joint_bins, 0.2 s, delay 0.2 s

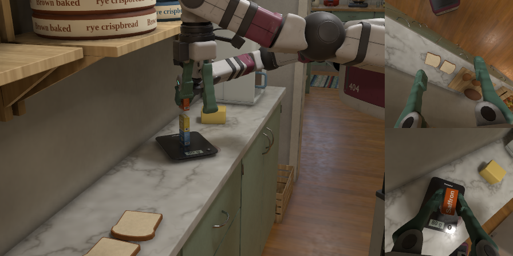R joints -10 72 108 32 -96 -77, 314 -631 1061, 0 -65 -76, -100 -1 0, 21. L joints 102 -1 21 -158 115 -151, 524 -54 1242, 0 0 -100, 0 100 0, 100. Torso joints 861. Camera 894 753 1505, -38 -86 -34, -91 41 -2

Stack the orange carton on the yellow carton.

127 128 128 128 129 130 47 128 128 127 128 128 128 255 128
